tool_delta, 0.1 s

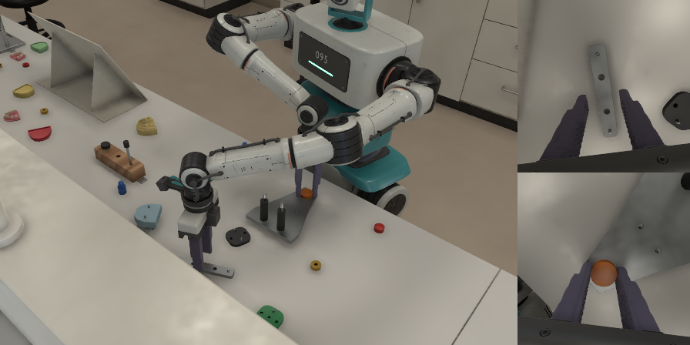R 140 931 1082, 0 100 -1, -100 0 -6, 34. L -125 921 832, 0 100 -1, 27 1 96, 44. Base. Camera 966, 1 62 78, 100 -1 0

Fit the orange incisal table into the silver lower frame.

R500500500500500500515 L500500520500500500500 B500500500
